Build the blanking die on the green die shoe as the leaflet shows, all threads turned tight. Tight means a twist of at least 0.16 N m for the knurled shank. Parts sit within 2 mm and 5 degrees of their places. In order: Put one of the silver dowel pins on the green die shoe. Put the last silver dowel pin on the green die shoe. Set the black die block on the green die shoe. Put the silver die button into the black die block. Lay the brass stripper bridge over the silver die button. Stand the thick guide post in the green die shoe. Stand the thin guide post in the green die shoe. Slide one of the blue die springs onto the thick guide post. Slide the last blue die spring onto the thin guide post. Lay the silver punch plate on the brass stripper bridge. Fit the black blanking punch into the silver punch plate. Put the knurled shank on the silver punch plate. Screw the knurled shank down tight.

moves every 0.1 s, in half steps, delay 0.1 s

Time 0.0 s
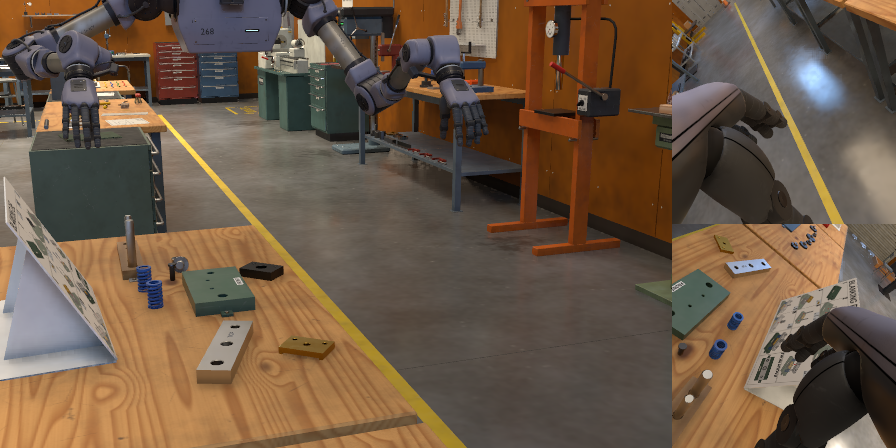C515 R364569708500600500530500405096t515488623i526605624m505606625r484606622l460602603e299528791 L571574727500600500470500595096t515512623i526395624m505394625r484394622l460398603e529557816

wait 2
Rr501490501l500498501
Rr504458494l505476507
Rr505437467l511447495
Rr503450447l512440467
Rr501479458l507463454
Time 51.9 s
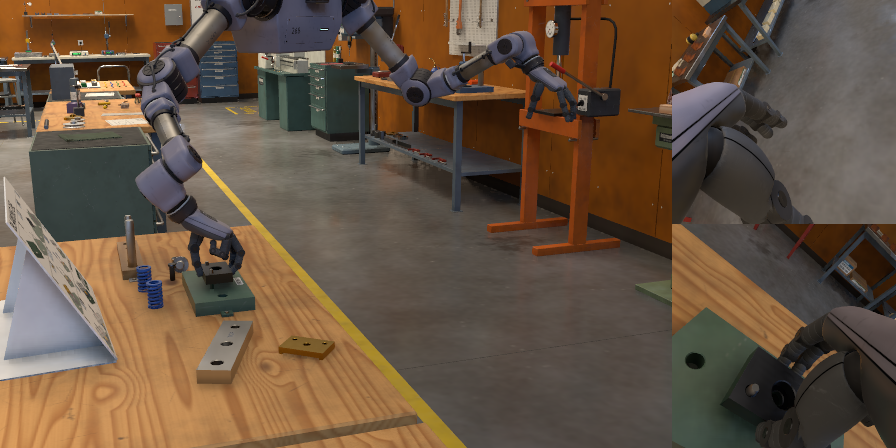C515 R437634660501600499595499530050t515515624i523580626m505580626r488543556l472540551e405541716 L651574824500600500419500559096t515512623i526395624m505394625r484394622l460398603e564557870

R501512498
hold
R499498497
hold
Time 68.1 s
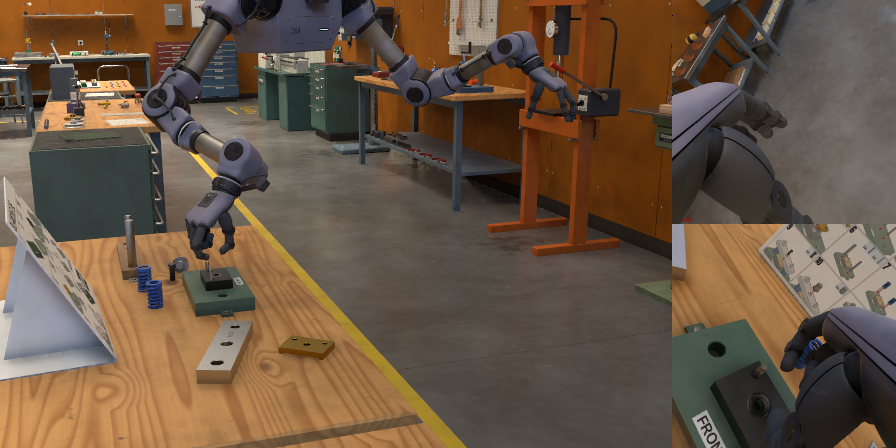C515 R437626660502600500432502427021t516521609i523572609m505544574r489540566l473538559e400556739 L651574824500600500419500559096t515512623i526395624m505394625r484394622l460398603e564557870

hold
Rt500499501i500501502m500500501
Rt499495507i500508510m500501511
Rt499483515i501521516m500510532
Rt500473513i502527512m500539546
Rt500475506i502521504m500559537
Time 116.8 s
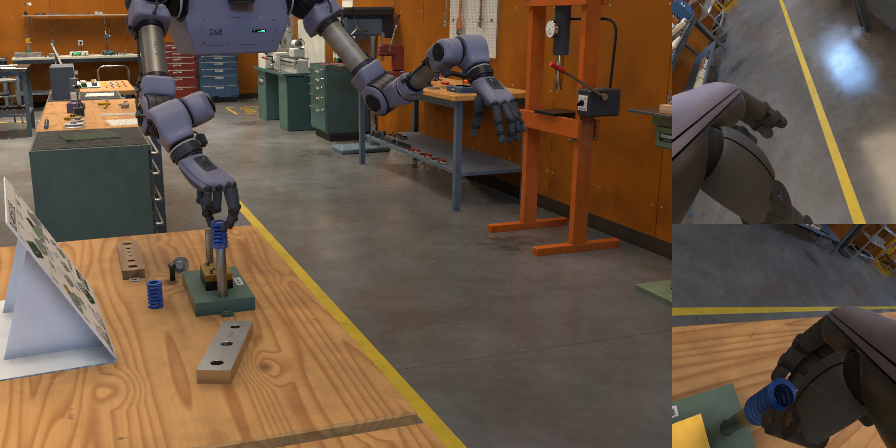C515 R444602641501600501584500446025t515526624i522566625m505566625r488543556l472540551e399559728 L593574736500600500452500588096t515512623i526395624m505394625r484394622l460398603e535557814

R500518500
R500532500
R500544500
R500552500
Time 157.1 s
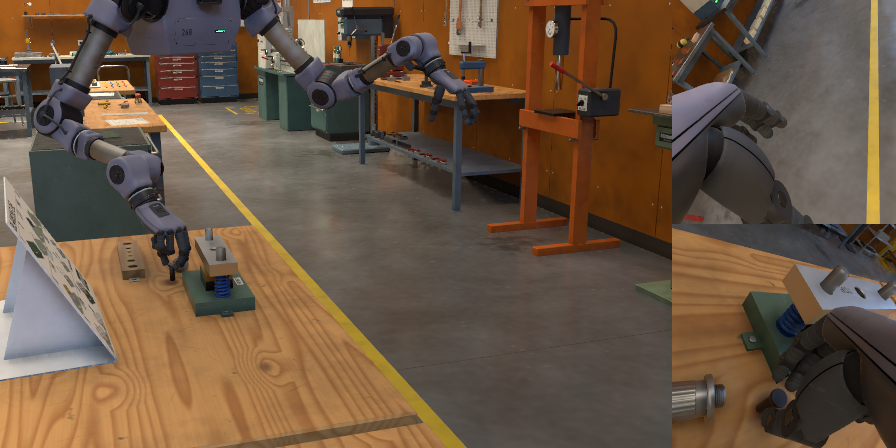C515 R409636688500600500584500446021t515529624i522566625m505564625r489540566l473538560e330564752 L580574815500600500419500559096t515512623i526395624m505394625r484394622l460398603e494557862

Rt500504500i500496500m500495500
Rt500504500m500495500
Rt500499500i500496501m500494500
Ri500496500m500500499
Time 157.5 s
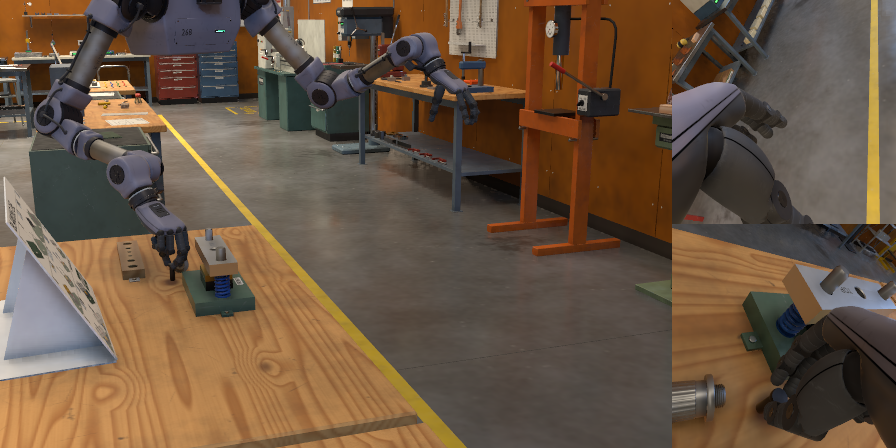C515 R409636688500600500584500446013t515533625i522562625m505560626r489540566l473538560e330564752 L580574815500600500419500559096t515512623i526395624m505394625r484394622l460398603e494557862

Ri500495500m500501499
Rt500501500i499494500
hold
Rt500506498i500499499m500498499
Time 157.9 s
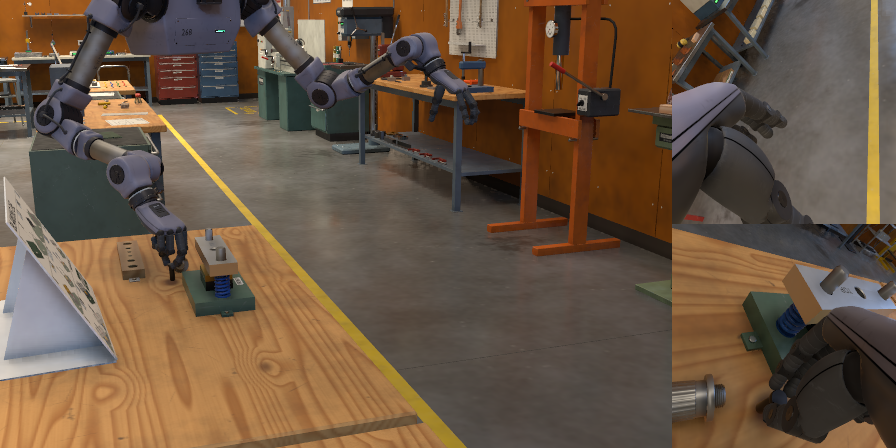C515 R409636688500600500584500446013t515530625i521557626m505560625r489540566l473538560e330564752 L580574815500600500419500559096t515512623i526395624m505394625r484394622l460398603e494557862

R500498500t501508498m500497499r500500497l500500498
R500488500
R500478500i500497498m500497499r500500497l500500497
R498470499t500507498i500495498r500500497
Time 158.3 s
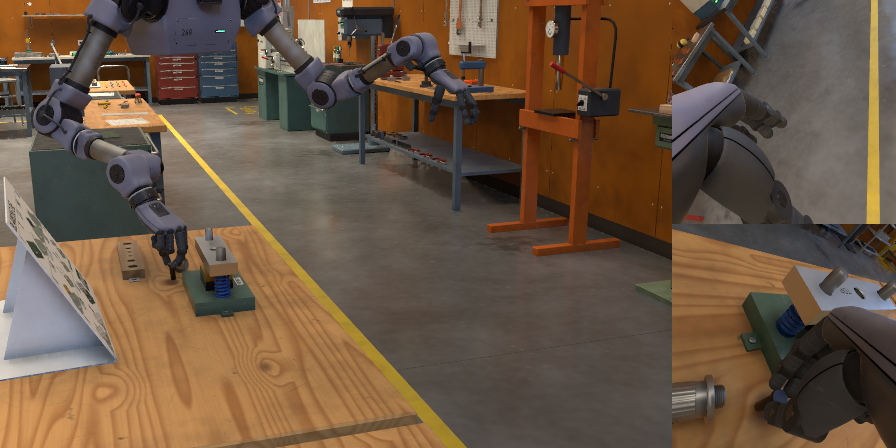C515 R409634688500600500584500446011t515533624i521558625m505560625r489540564l473538558e329563752 L580574815500600500419500559096t515512623i526395624m505394625r484394622l460398603e494557862

R500468500m500496498r500500497l500500498
R501478498r500500497l500500498
Rt501507498r500501497l500500498
Rl500501498
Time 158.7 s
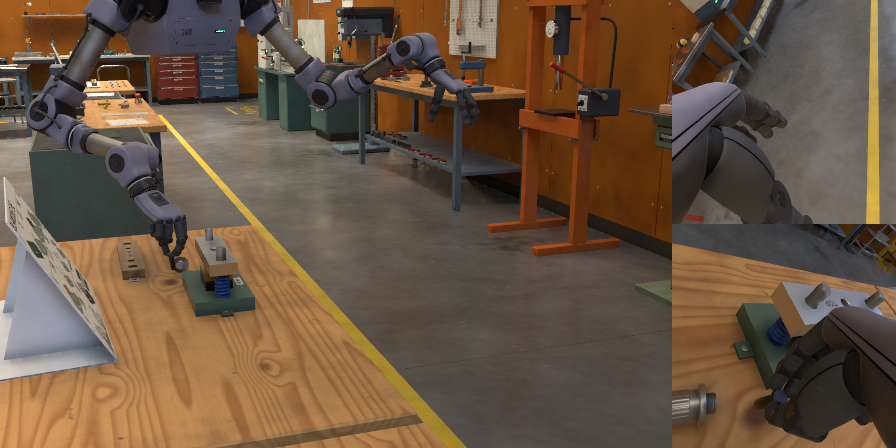C515 R409629688500600500584500446010t515533624i521557625m505559625r489540560l473538555e327561750 L580574815500600500419500559096t515512623i526395624m505394625r484394622l460398603e494557862

hold
R500496500i500497499r500501498l500501498
R500480500499496502500
R500458500498494503500
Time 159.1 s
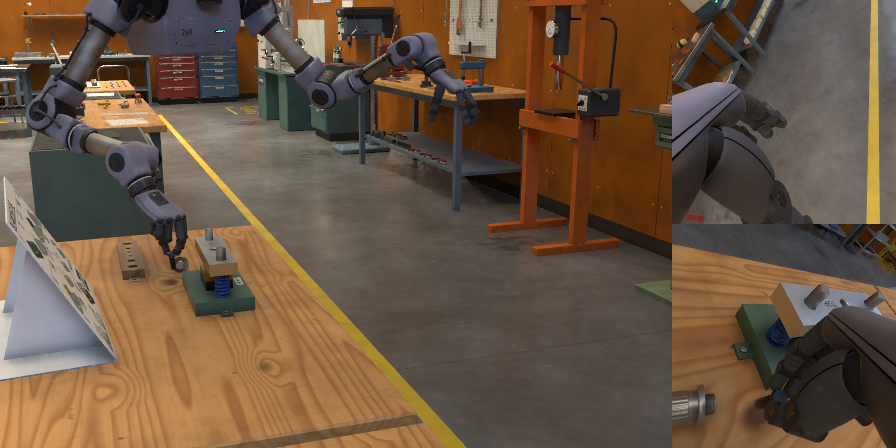C515 R409629688500600500584500446010t515533624i521557625m505559625r488541557l473539553e326560749 L580574815500600500419500559096t515512623i526395624m505394625r484394622l460398603e494557862

R504434498498490503500r500501499l500501499
R509416493498488503500
R517406482497486505500
R528406473497484505500t501509498i500496499m500496499
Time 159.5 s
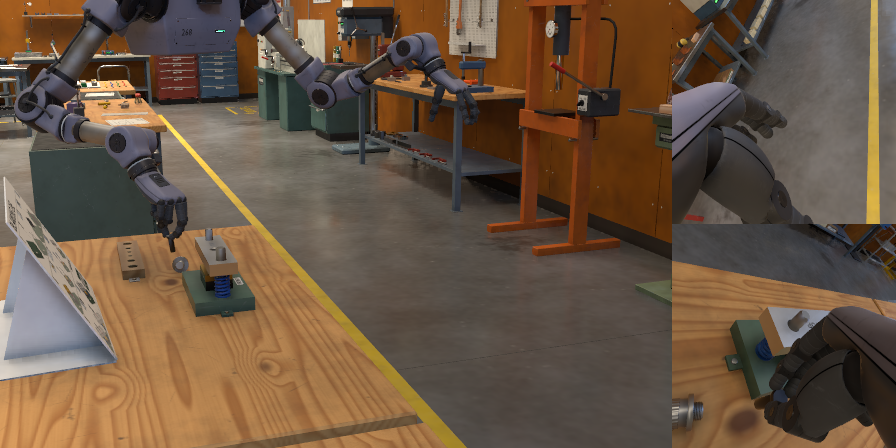C515 R410615687497600498588501453010t515533624i521558625m505559625r488543556l472540551e320553739 L580574815500600500419500559096t515512623i526395624m505394625r484394622l460398603e494557862

R550422455497484505500t501508498
R564450440497484505500t501507498
R576466431497484505500
R578476428497484505500t501508498
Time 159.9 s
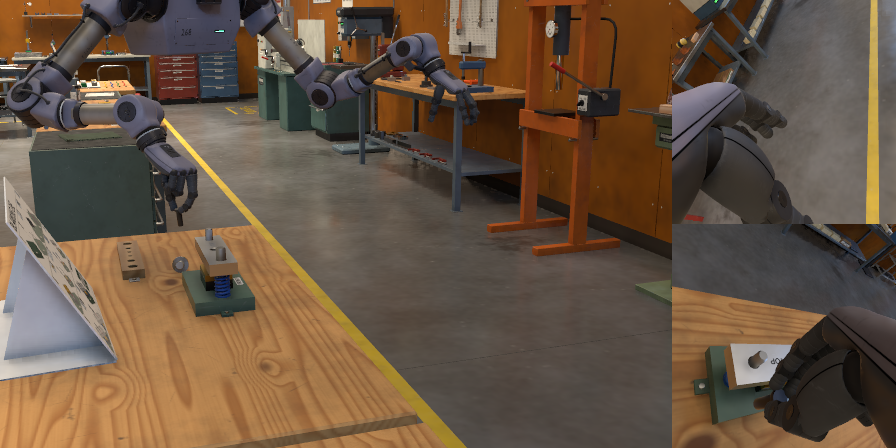C515 R420601677494600494593503463010t515533624i521558625m505559625r488543556l472540551e332555727 L580574815500600500419500559096t515512623i526395624m505394625r484394622l460398603e494557862

R577484430497484505500t501509498i500495499m500495498
R570496437497486505500t501511497
R552518452497488505500i500495498
R534538471495490504500t501510497i500495498m500495498l500501499
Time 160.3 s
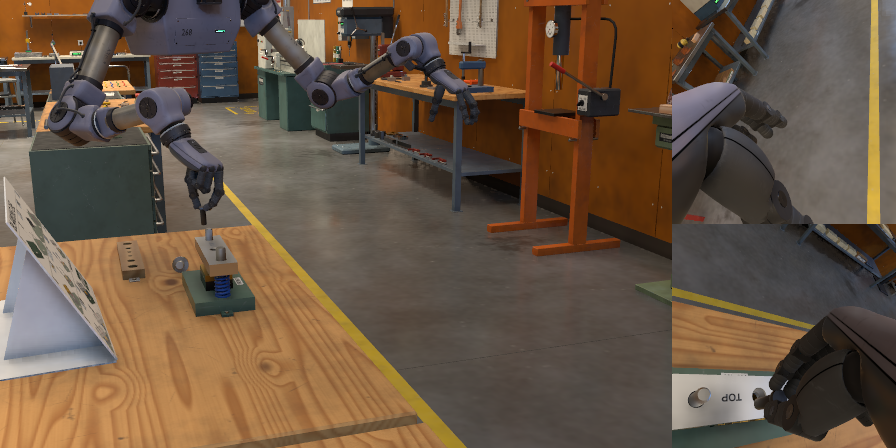C515 R435598663491599492596506473001t516539623i521554624m505556624r488543556l472540551e357563723 L580574815500600500419500559096t515512623i526395624m505394625r484394622l460398603e494557862

R514544488496494502500
R505538496497496501500t499493502i500503501m500503502r500497510l501498508
R498522499t499496502i500500501m500500502l501497509
Rt499498502i500499501m500499502
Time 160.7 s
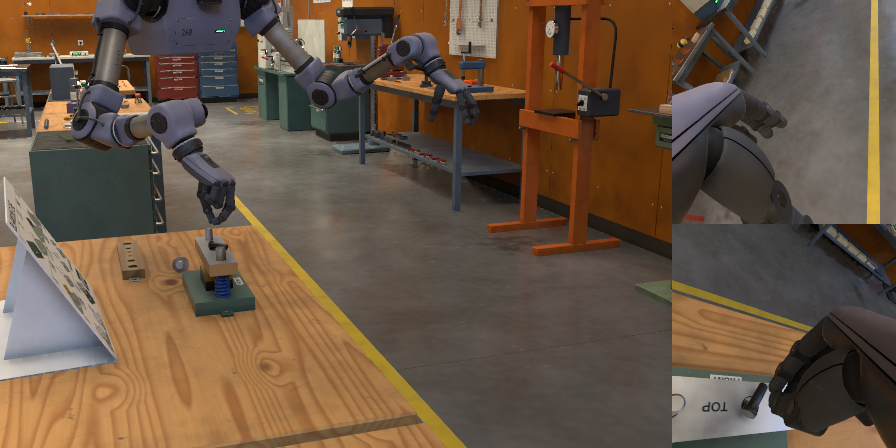C515 R438606660490599490597508478000t515540623i521555624m505555624r489540561l473538555e362565725 L580574815500600500419500559096t515512623i526395624m505394625r484394622l460398603e494557862

R500502500t500502501i500497501m500496501
Rt500503500i500496500m500496500
R500500500t500503500i500497500
Rt500497502i501506502m500496497
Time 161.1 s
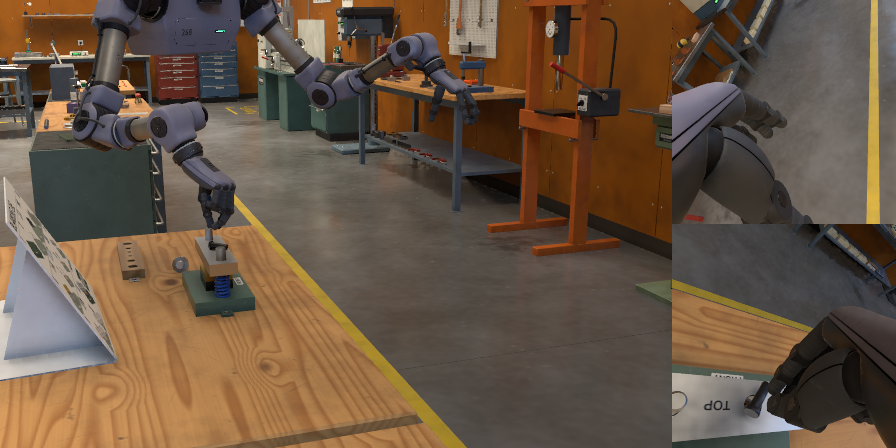C515 R438607660490599490597507478000t515540624i521552626m505551625r489540566l473537560e362565725 L580574815500600500419500559096t515512623i526395624m505394625r484394622l460398603e494557862

Rt500481504i502519504m500490485
Rt500468502i504541501m500488466
Rt501461499i504542498m500496458
Rt501471497i503528496m500504468
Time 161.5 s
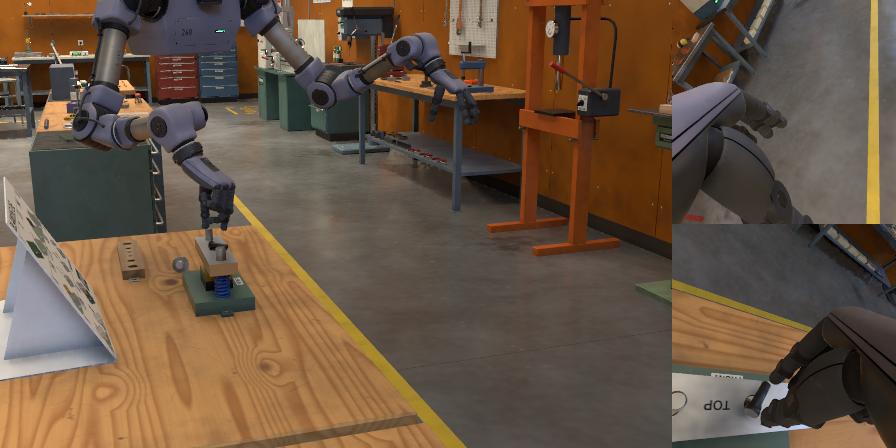C515 R438607660490599490597507478028t515517628i523581629m505538598r489540566l473537560e362565725 L580574815500600500419500559096t515512623i526395624m505394625r484394622l460398603e494557862

Rt500477496i502517496m500505485
Rm500502495
hold
hold
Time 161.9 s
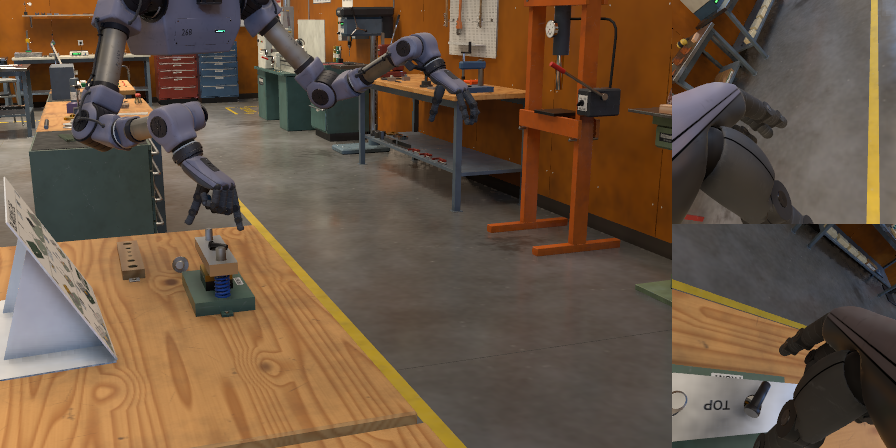C515 R438607660490599490597507478069t515489623i526604625m505543575r489540566l473537560e362565725 L580574815500600500419500559096t515512623i526395624m505394625r484394622l460398603e494557862

Rt500499500 B504505495
B510514486
B518524475
B525534465
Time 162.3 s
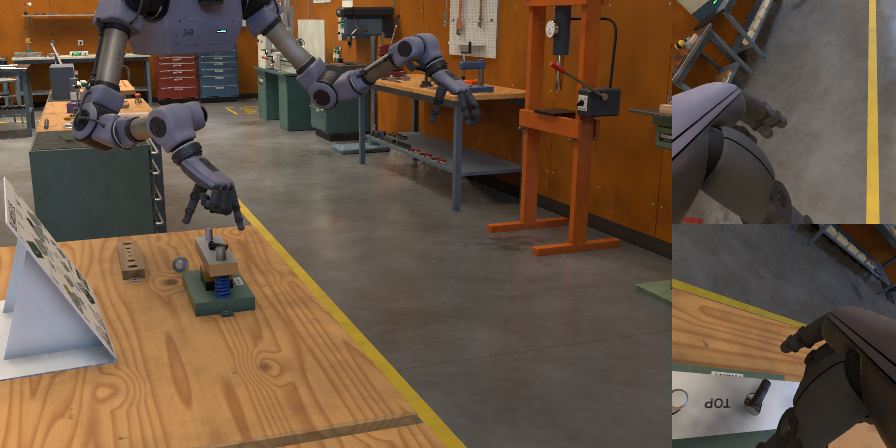C515 R438607661490599490597507475071t515488623i526604625m505543575r489540566l473537560e364565728 L584574812500600500421500561096t515512623i526395624m505394625r484394622l460398603e501557861

B531541457
B536547450
B540551446
B542553444
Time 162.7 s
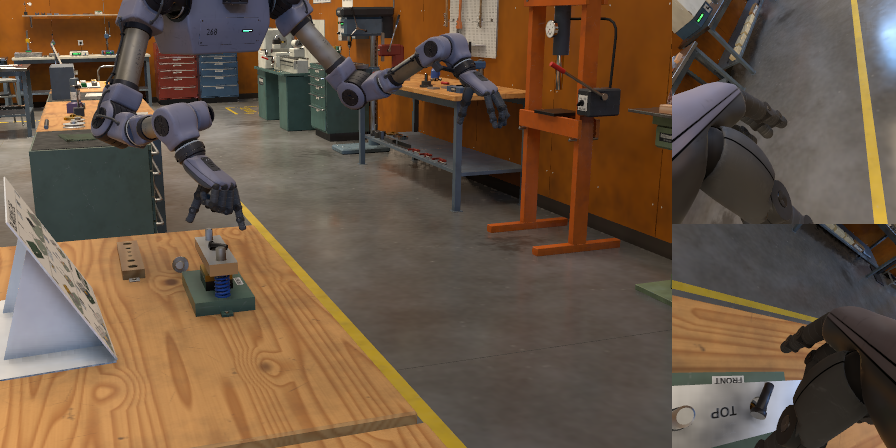C515 R439607663489599491593507463071t515488623i526604625m505543575r489540566l473537560e375565740 L603574794500600500429500571096t515512623i526395624m505394625r484394622l460398603e529557852

B543554443
B541552445
B537548449
B533542455
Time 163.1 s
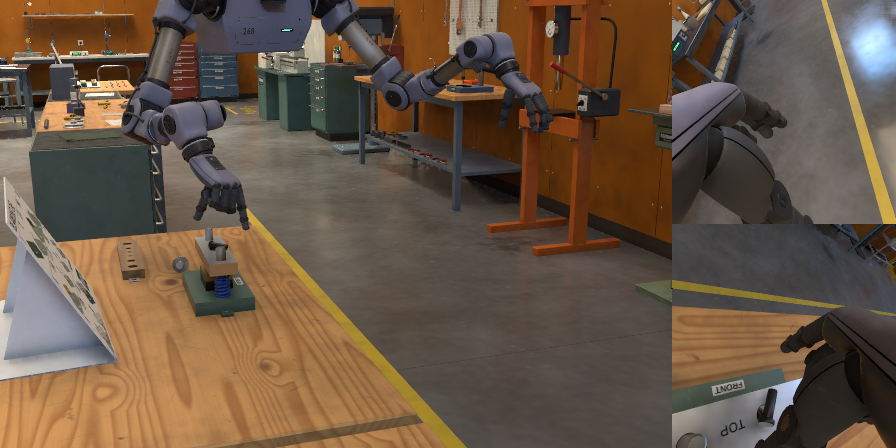C515 R441607665488599493586507449071t515488623i526604625m505543575r489540566l473537560e390565751 L624574768500600500442500581096t515512623i526395624m505394625r484394622l460398603e559557837

B527535463
B520527472
B512517482
hold
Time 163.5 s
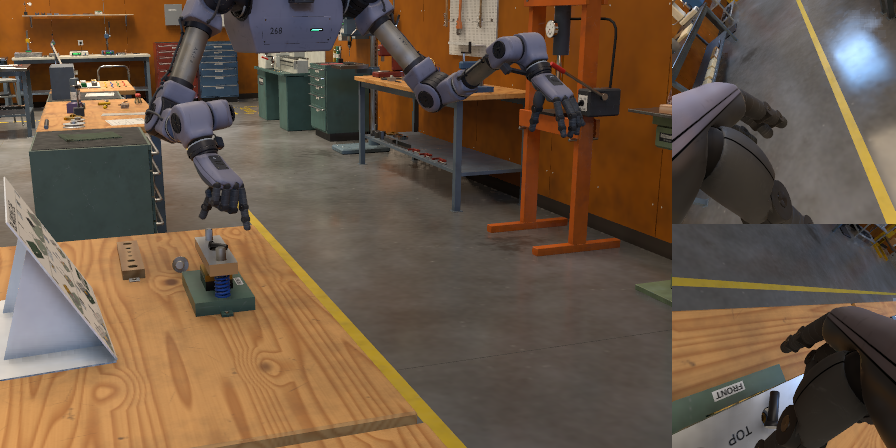C515 R442607666487599495580507440071t515488623i526604625m505543575r489540566l473537560e398565756 L635574750500600500450500587096t515512623i526395624m505394625r484394622l460398603e575557827

hold
hold
hold
hold
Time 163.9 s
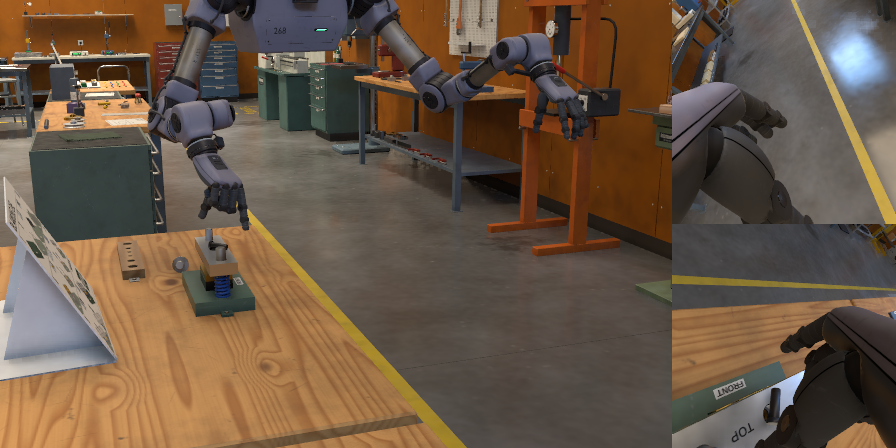C515 R442607666487599495580507440071t515488623i526604625m505543575r489540566l473537560e398565756 L635574749500600500450500587096t515512623i526395624m505394625r484394622l460398603e575557827

hold
hold
R498500499500510496500t500503501i500497501
R496500495503520490500t500506501i499493501
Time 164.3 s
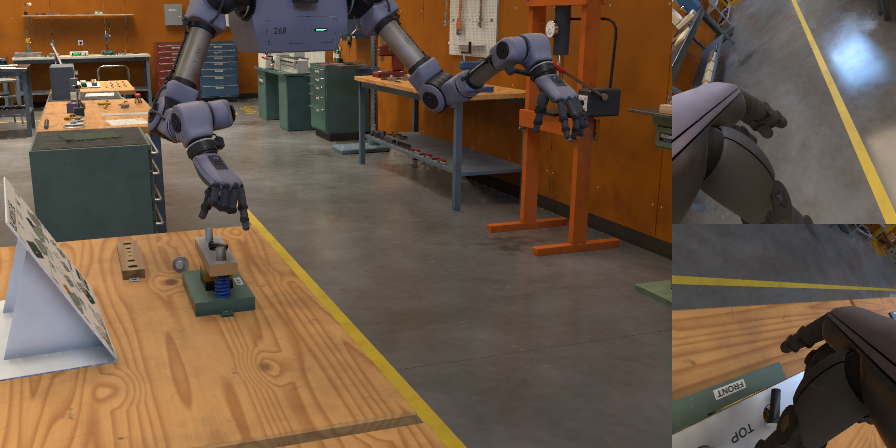C515 R442607666488599495578507438070t515489623i526604625m505543575r489540566l473537560e398565756 L635574749500600500450500587096t515512623i526395624m505394625r484394622l460398603e575557827

R492500493505532484500t500509501i499490501
R492498490505542480500t500510501i499490500
R489498491504550477500t500511500i499491499
R489498491505554475500t500511500i499490500
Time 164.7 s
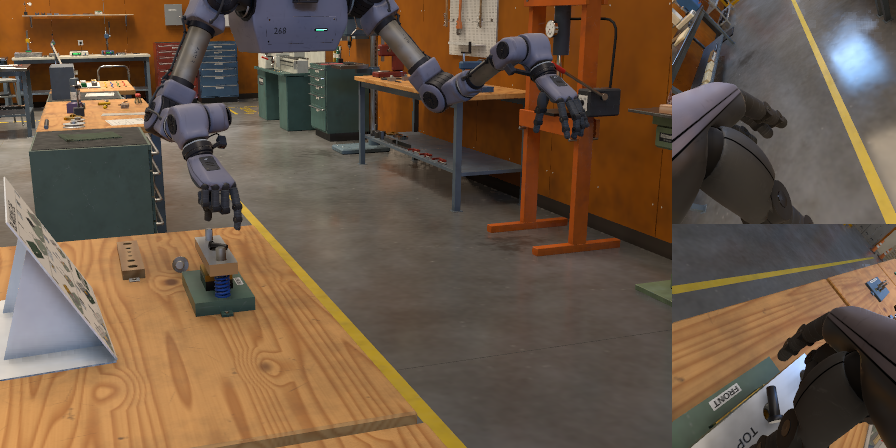C515 R440606664501600501558500419051t515501625i524590626m505543575r489540566l473537560e395565758 L635574749500600500450500587096t515512623i526395624m505394625r484394622l460398603e575557827

R487498490508558472500t500510500i499490500
R488498488508560472500t500510500i499490500
R487500490508560472500t500510500i499490500
R491500492508560472500t500509500i499489500
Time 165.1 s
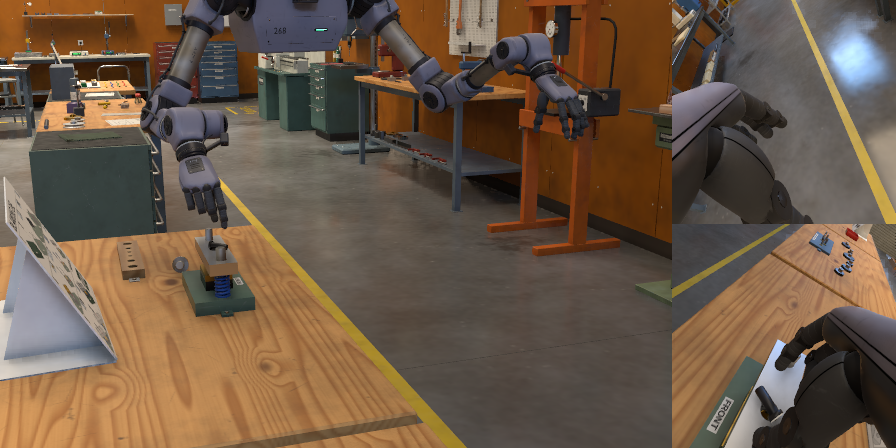C515 R439606662521598502520497402032t515514625i523578626m505543575r489540566l473537560e393565761 L635574749500600500450500587096t515512623i526395624m505394625r484394622l460398603e575557827

R488502493508560472500t500508500i499489500
R490502494506558474500t500508500i500495500
R491504495505554475500t500499500i500497500
R493506496504550477500t500504499i499493498m500500498r500501499l500500499
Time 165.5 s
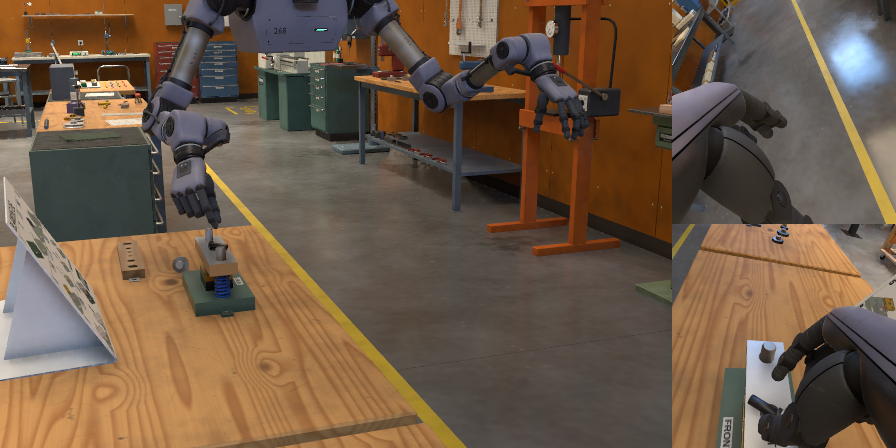C515 R437606661539592494479503402019t515522625i522568626m505543575r489540566l473537560e394566764 L635574749500600500450500587096t515512623i526395624m505394625r484394622l460398603e575557827

R495508497505542480500t500501500i500498500m500501500r500501500l500501500
R498510499505536484500t500505500l500500501
R500512500503524490500t500503500i500499500l500500501
R500514500501514494500t500508498i499493498m500500498r500500498l500500498
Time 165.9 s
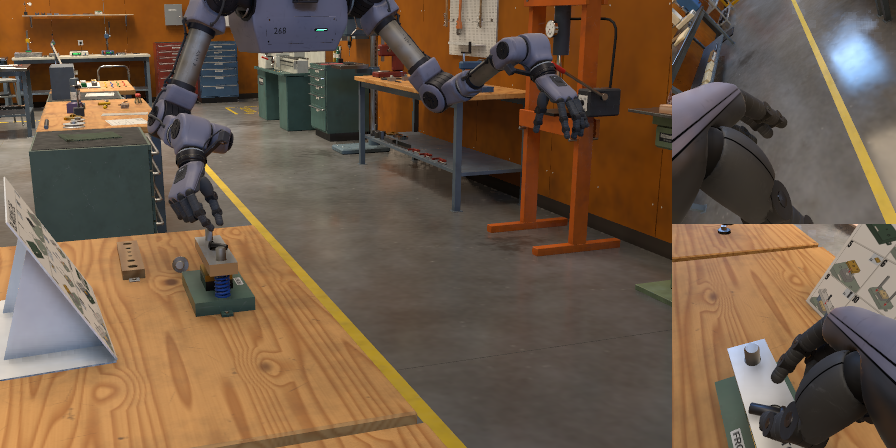C515 R437608660547587486456509411015t515525625i522565626m505544574r489541566l473538560e397568766 L635574749500600500450500587096t515512623i526395624m505394625r484394622l460398603e575557827

R499510502500506496500t500501500i500501500m500499500r500499500l500500499
hold
R500500500m500500501l500500501
Rr500500501
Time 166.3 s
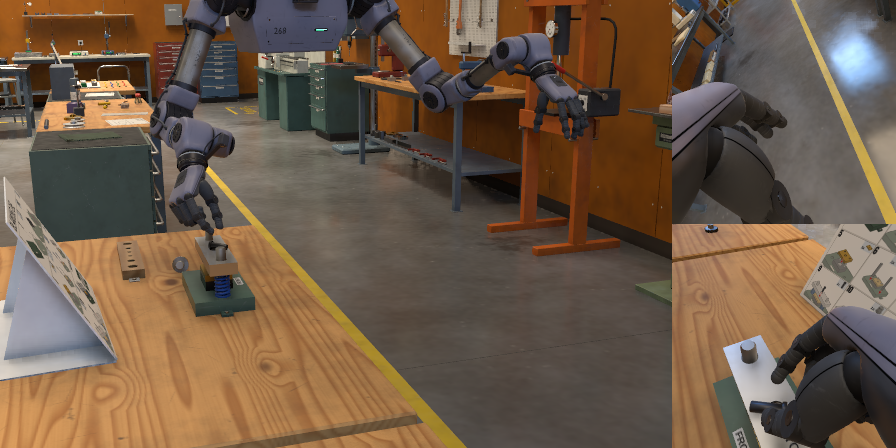C515 R437609660548586485454510412014t515526624i522566625m505543574r489540566l473538559e397569767 L635574749500600500450500587096t515512623i526395624m505394625r484394622l460398603e575557827

R501502498t500501500
R498514499i500499500
R498526499t500502500
R498534499t500503499i500497499
R500534500t500509498i499492498m500500498r500501498l500500499
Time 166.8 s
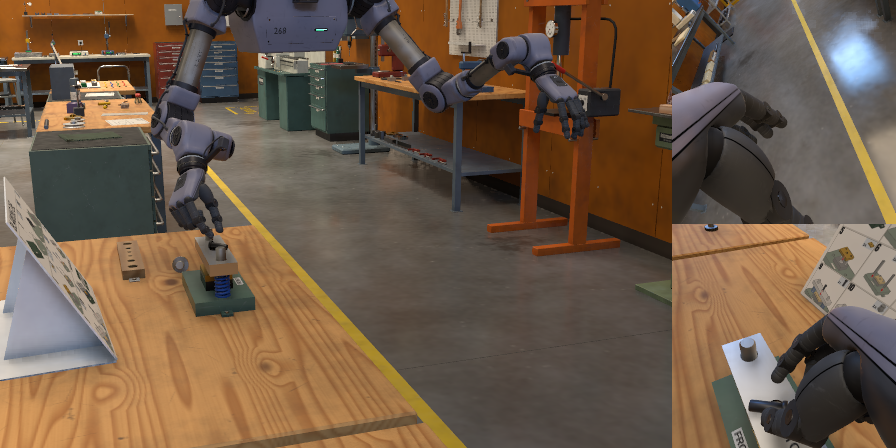C515 R437613660548586485454510412012t515528624i522565625m505544574r489540566l473538559e399569767 L635574749500600500450500587096t515512623i526395624m505394625r484394622l460398603e575557827

R500530500t500502500i500499500m500499500r500501500l500499500
R502520501t500505499i500496499m500500499r500500499l500500499
R500510500499502502500t499496501i500504501m500500501r500500501l500500501
R500504500
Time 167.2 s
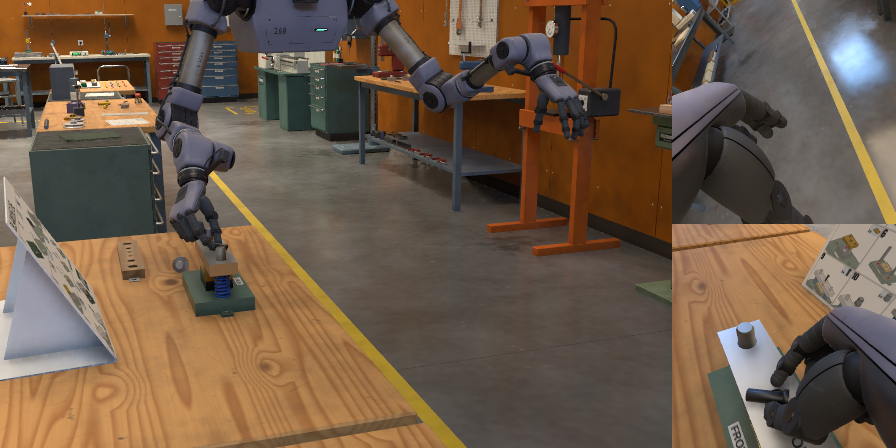C515 R437618660548587485454510412004t515533623i522561624m505543573r489540565l473538559e401570768 L635574749500600500450500587096t515512623i526395624m505394625r484394622l460398603e575557827

Rr500500501
Rt500499501i500500501
Rt500503501i500497501
Ri500496500
Rt500505500i500494500
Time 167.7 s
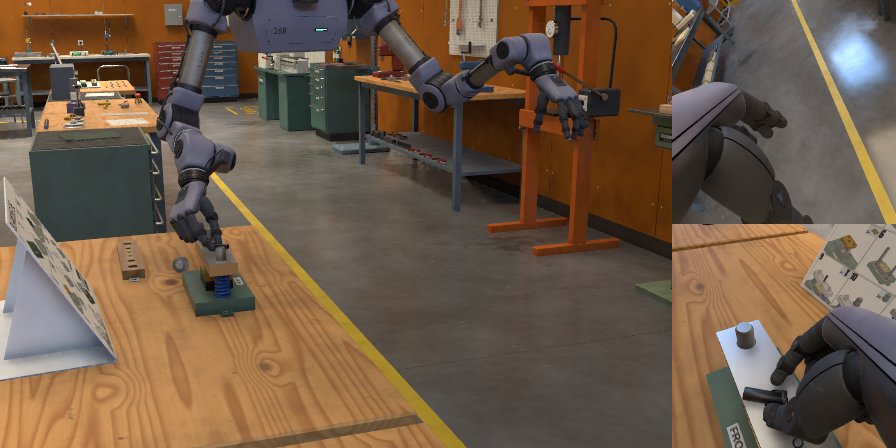C515 R437618660547587484453510412006t515532625i522562626m505543574r489540566l473538560e401570768 L635574749500600500450500587096t515512623i526395624m505394625r484394622l460398603e575557827

Rt500507500i500494500
Rt500507499i500495500
Rt500508499i500493500
Rt500510499i500498500
